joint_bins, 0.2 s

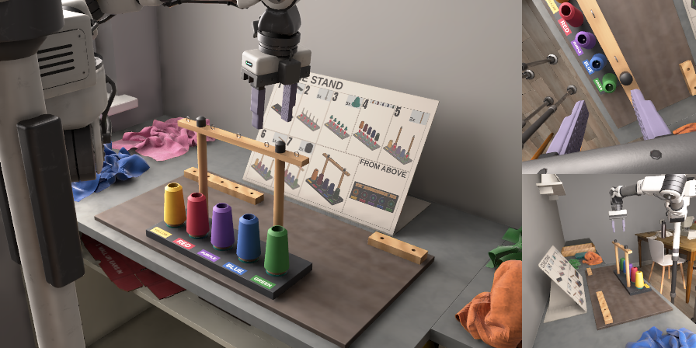R joints -54 110 74 121 69 97 36, 624 -54 328, 3 9 -100, 96 -27 1, 52. Torso joints 688. Base. Camera -161 -653 687, 71 56 -43, 63 -78 1

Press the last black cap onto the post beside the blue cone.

117 126 111 137 113 128 124 139 128 128 128 128
